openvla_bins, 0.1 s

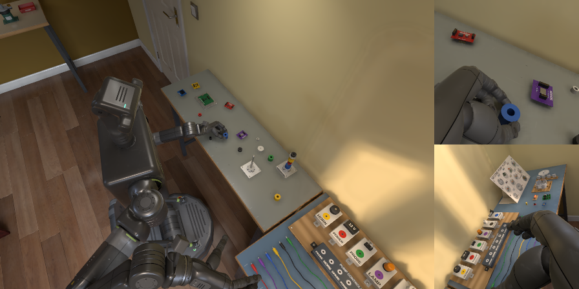R 56 282 584, 65 -15 74, 62 67 -41, 96, tips 15 -12 123, 21 106 124, 4 106 125, -13 107 122, -28 104 102. L 46 -56 1355, 75 55 37, -32 79 -53, 11, tips 15 -28 124, 15 -65 125, 7 -44 70, -10 -40 62, -21 -39 56. Base. Camera 1962, -1 -56 -83

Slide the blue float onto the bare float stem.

128 128 128 128 128 128 255 128 128 128 128 128 128 128 128 128 128 128 128 128 128 128 128 128 128 128 128 128 0 128 128 128 128 128 128 128 128 127 128 128 127 128 128 127 128 128 128
